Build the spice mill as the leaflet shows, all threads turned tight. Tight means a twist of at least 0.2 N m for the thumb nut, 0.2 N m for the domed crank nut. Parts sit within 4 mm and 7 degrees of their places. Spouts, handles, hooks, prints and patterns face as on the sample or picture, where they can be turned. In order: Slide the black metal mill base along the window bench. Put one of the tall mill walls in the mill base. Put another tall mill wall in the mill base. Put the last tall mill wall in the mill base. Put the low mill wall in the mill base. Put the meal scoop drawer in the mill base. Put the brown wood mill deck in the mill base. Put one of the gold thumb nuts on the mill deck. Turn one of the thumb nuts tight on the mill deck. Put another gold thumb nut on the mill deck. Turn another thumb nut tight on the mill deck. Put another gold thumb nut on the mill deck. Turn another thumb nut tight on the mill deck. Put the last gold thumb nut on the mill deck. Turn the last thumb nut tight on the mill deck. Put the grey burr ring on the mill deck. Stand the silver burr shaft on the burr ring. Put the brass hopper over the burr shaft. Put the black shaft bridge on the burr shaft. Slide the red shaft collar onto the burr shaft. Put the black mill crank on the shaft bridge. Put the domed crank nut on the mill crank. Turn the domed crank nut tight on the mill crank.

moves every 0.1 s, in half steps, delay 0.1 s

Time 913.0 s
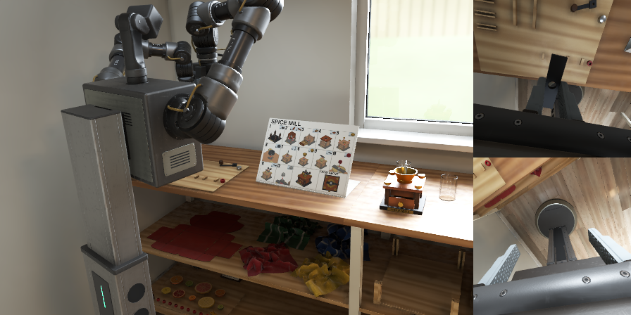C519 R470580616500600500570500429110e514501569 L436620732500600500582500443022e381537709

hold
B501500498
B503500492
B506500483
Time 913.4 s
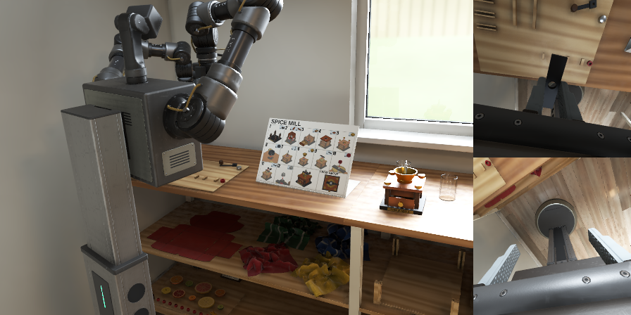C519 R470580616500600500570500429110e514501568 L437620733500600500582500443022e382537710

B509500473
L506500502 B513500465
L506500500 B516499457
B519499449
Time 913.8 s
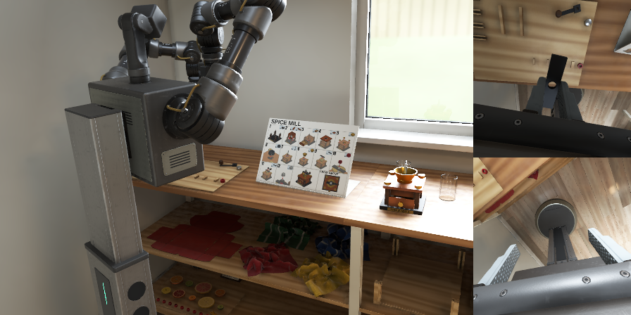C519 R478580613500600500563500423110e518501561 L455620733500600500577500436022e401537716

R505500497 L505500497 B520499443
B523499438
B525498431
B527498425
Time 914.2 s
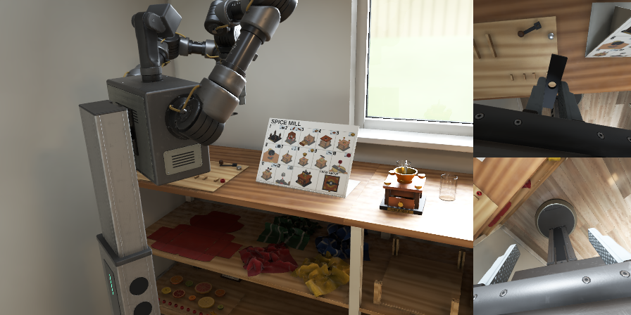C519 R493580606500600500549500413110e523501547 L491620728500600500564500424022e438537721

L505498497 B528498423
B529498422
B530498417
B530497416
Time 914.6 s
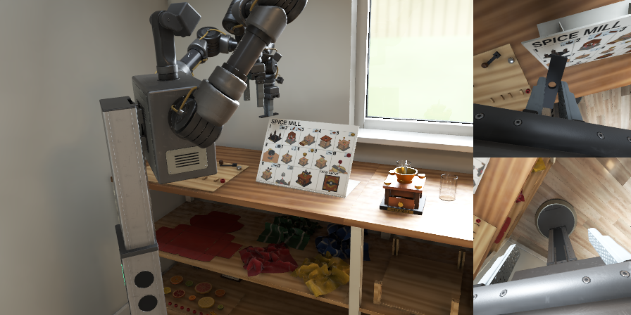C519 R510580593500600500527500404110e526501528 L538620712500600500545500411022e484537717

B529497417
R499500496 B528497421
B528498425
B527498428
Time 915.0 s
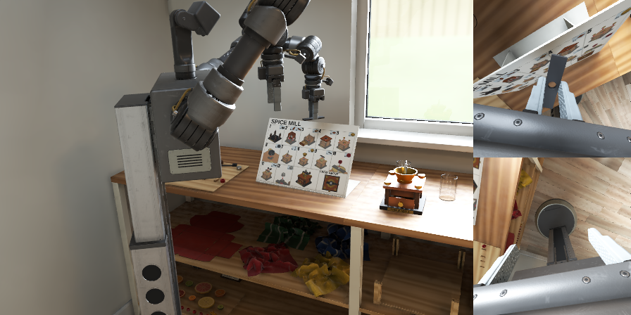C519 R525580575500600500502500400110e524501509 L580620684500600500521500402022e529537703

B525498430
B523498435
L498498499 B521498442
B519498448
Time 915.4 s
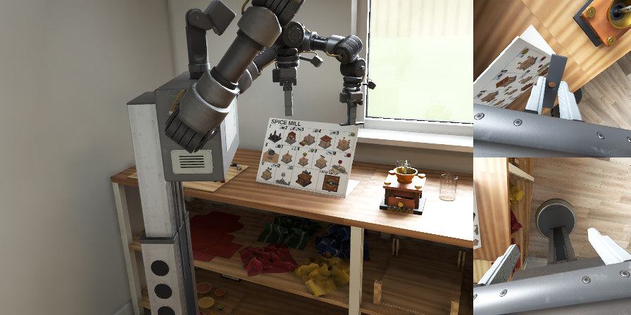C519 R533580559500600500482500402110e519501494 L609620654500600500501500400022e561537683

B515499456
L497498503 B512499465
R496498505 B510499472
L494498505 B507499480
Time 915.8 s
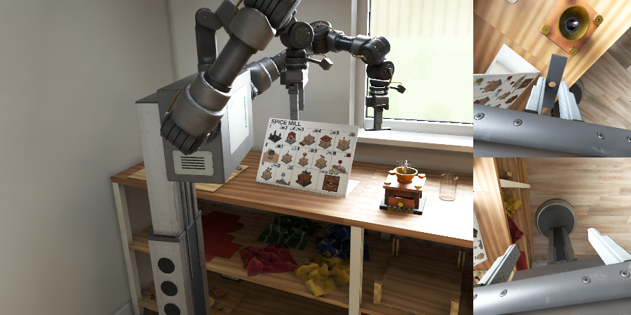C519 R536580548500600500470500404110e515501487 L623620633500600500489500401022e578537670

B503499491
R499500502 L497498503
hold
hold
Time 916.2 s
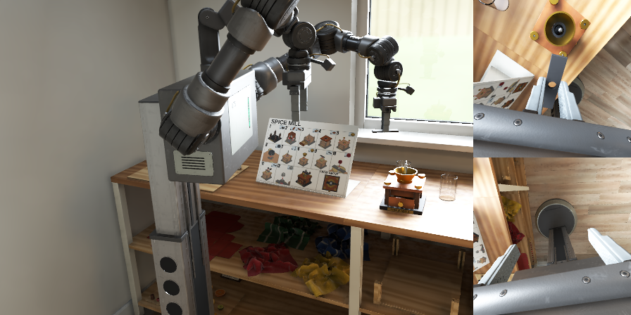C519 R537580546500600500468500405110e515501486 L626620630500600500487500401022e580537669

hold
hold
L501500498
hold
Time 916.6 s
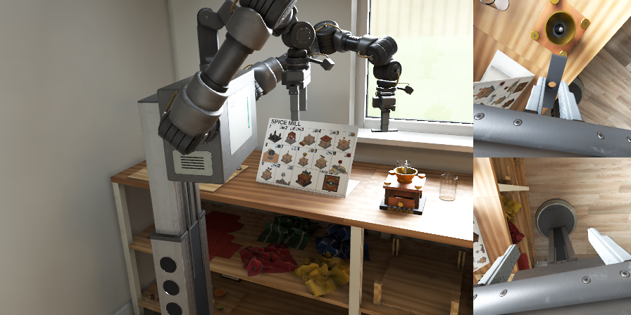C519 R537580546500600500468500405110e514501486 L626620629500600500487500401022e580537669

hold
L514528494500512500500 B500500500
L530560482500526500500
L548592470500540500500
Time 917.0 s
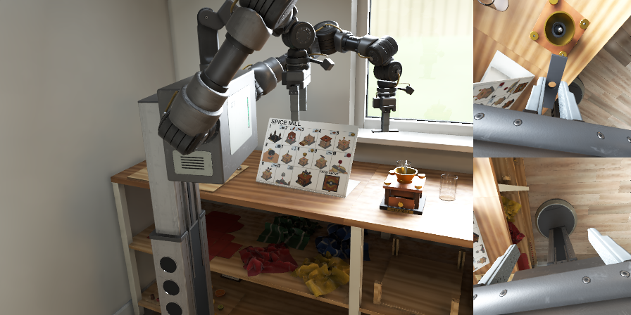C519 R536580547500600500468500405110e514501486 L627623629500600500482500402022e582540666

L556602466501546498500e545566445
L548594472501540498500e539568451
L531572480501528498500e526558468
L515538490
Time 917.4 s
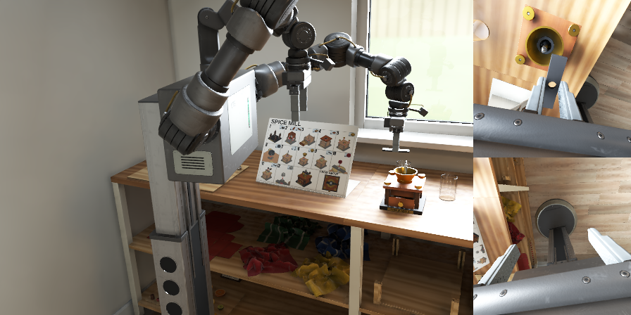C519 R537580546500600500468500405110e514501486 L637643623499600501455500411022e590552656

hold
hold
L498498499
hold
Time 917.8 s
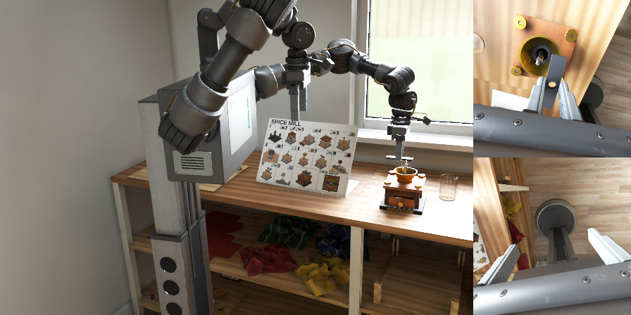C519 R536580547500600500468500405110e514501486 L637645622500600500453500412022e590554655

L507500504
L519502512
L527504514500502500500
L529504515
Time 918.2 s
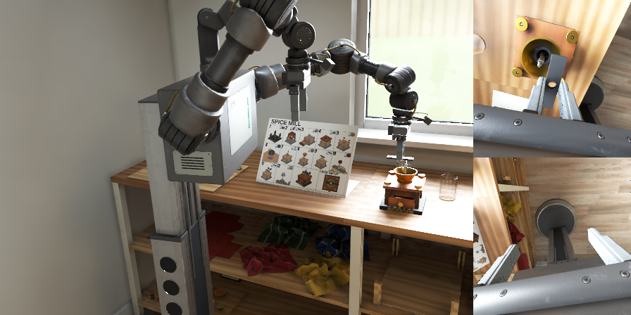C519 R537580546500600500468500405110e514501486 L640645623500600500453500412022e591555654

L526506512
L520506510
L515508506e506520493
L509508505
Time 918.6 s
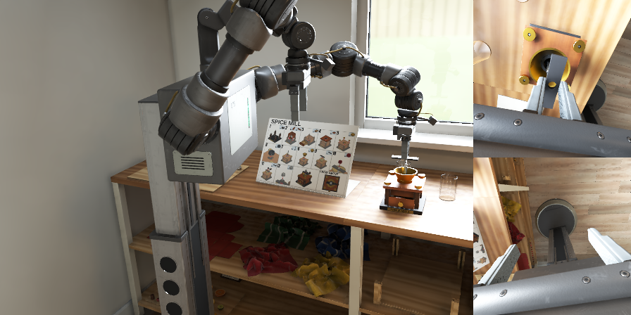C519 R537580546500600500468500405110e514501486 L645647626500600500452500412022e592557651

L503516503
L501524502
L498530499
L500526500
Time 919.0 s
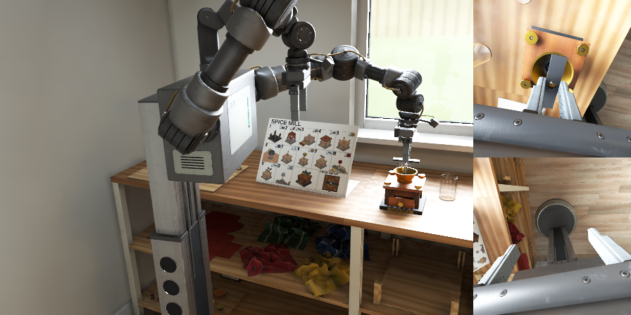C519 R537580546500600500468500405110e514501486 L646650626500600500452500412022e593561651

L500518500
hold
hold
hold
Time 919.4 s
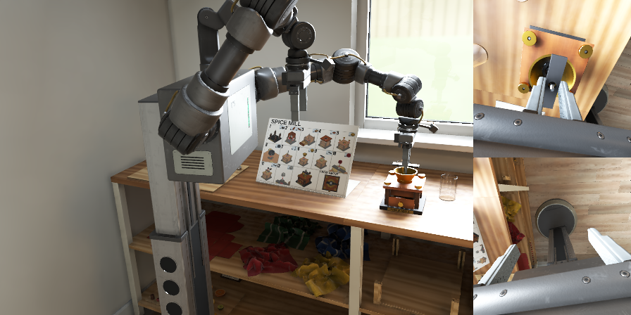C519 R537580546500600500468500405110e514501486 L646654626500600500452500412022e593562651

hold
L498502499
L498508499
L500510500
L500510500
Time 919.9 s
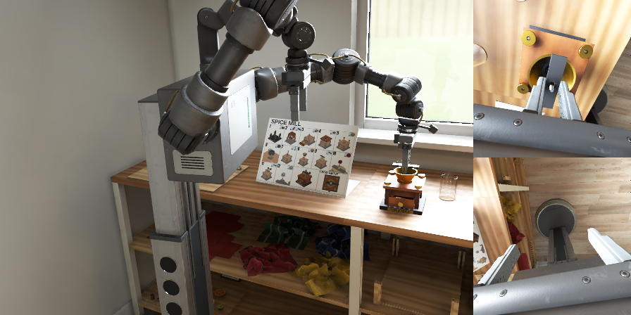C519 R537580546500600500468500405110e514501486 L646655626500600500452500412022e593563651

L500510500
L498512499
L500510500
L500510500
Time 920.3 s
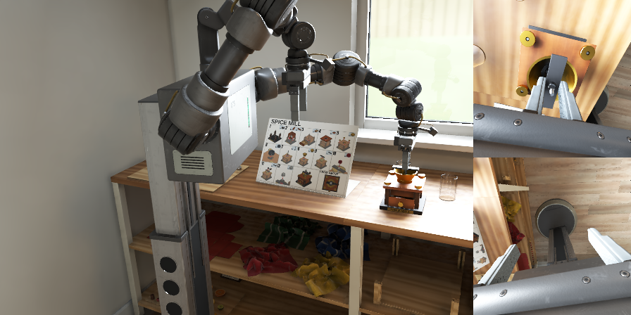C519 R537580546500600500468500405110e514501486 L646657626500600500453500412022e593564651

L500510500
L498510499
hold
hold
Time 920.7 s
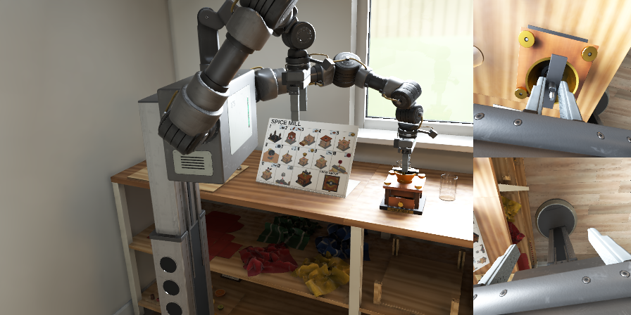C519 R537580546500600500468500405110e514501486 L646659626500600500452501412022e593565650

L500502500499500502513
hold
L500502500
hold
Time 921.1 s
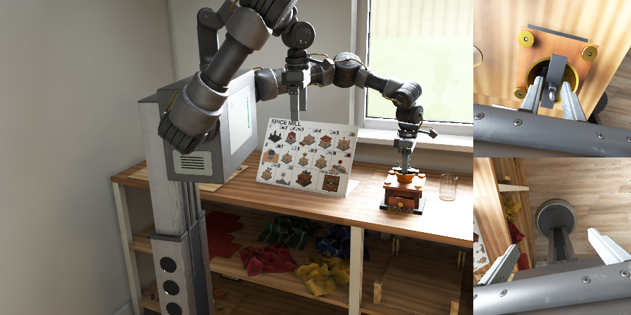C519 R536580546500600500468500405110e514501486 L646659626499600500453500412035e593566650

hold
hold
L498466499
L494436500
L466424502499502498500
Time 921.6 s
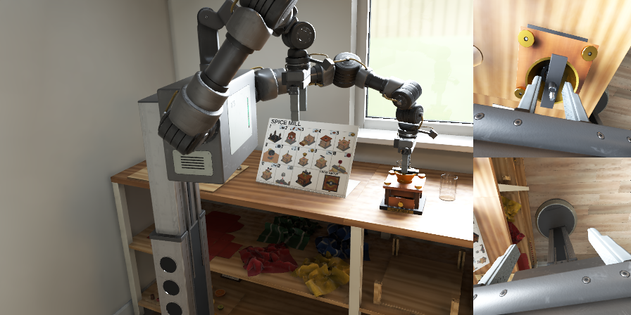C519 R537580546500600500468500405110e514501486 L646656626499600500452500412035e593562651

L427438508500506500500
L392472512500510500500
L375506513499512502500
L369530512499512502500
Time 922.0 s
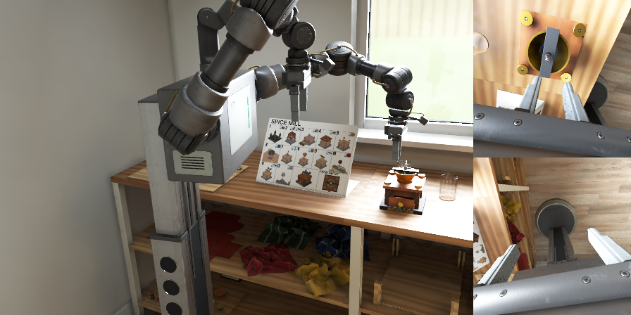C519 R536580546500600500468500405110e514501486 L631646628500600500449500414035e587556668

L376534510499512502500e467510570
L400530506499510502500
L426522503499508502500
L458510500
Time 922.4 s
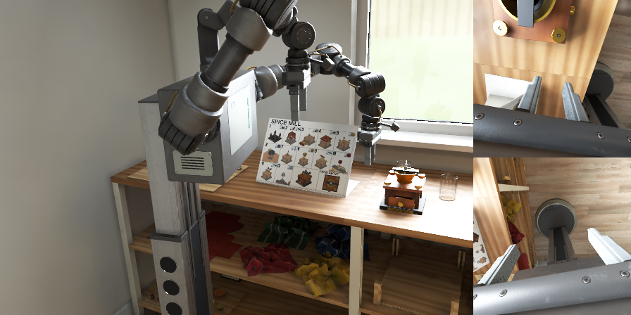C519 R537580546500600500468500405110e514501486 L609652630500600500442500418035e582558679

L481504501
hold
hold
hold
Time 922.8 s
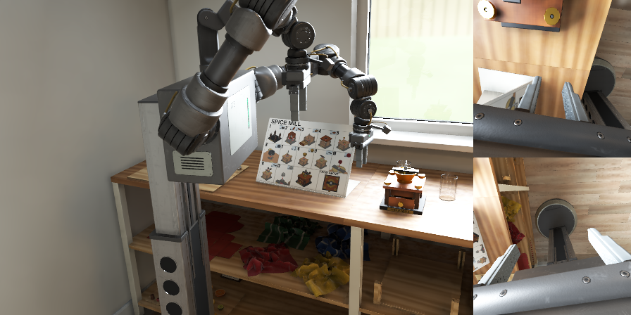C519 R537580546500600500468500405110e514501486 L605653630500600500441500419035e581558680

B497500502
L500500500 B489500509
B477500518
B465499526
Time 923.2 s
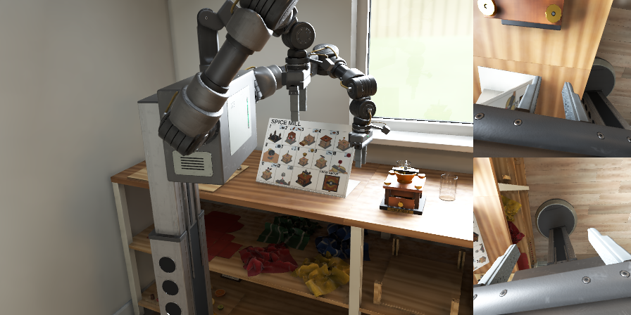C519 R535580548499600500470500405110e512501489 L603653633499600500443500418035e574558684

B455499533
L490496505 B446498540
R493498502 B440498546
L496498501 B436497550
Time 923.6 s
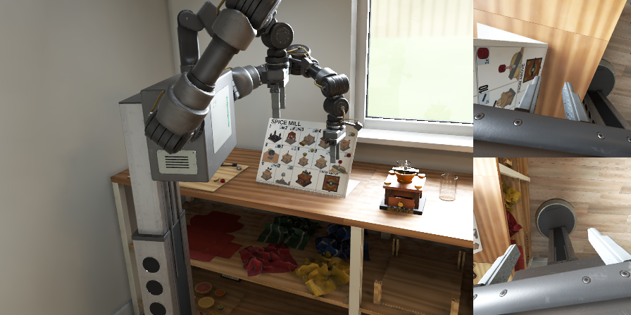C519 R518580562500600500480500402110e501501501 L575653654499600500452499412035e539559703

B435497551
B434497552
B438497548
B443498544
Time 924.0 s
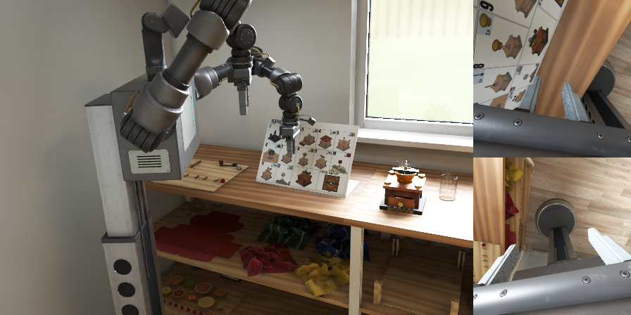C519 R488580580500600500497500400110e485501515 L529653680500600499468499405035e492559720

B449498538
L506500495 B460499531
B470499524
B482499514
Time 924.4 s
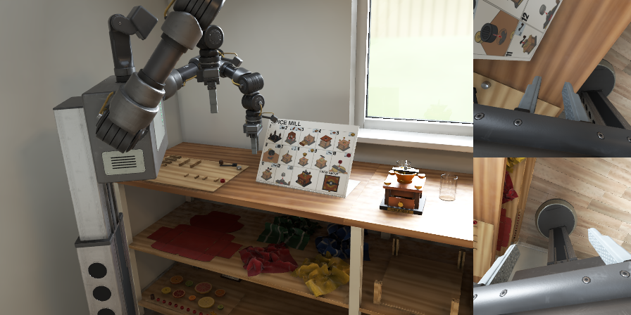C519 R471580586500600500506500400110e473501522 L503653690500600500477500403035e460559726

R509502498 L507502498
hold
R509502496
hold
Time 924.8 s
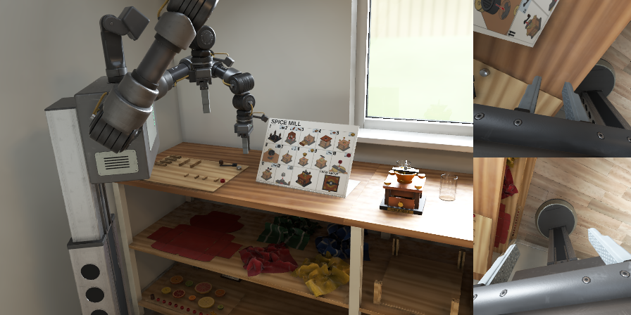C519 R469580586500600500508500400110e472501522 L500653690500600500478500402035e458558727

hold
hold
hold
hold
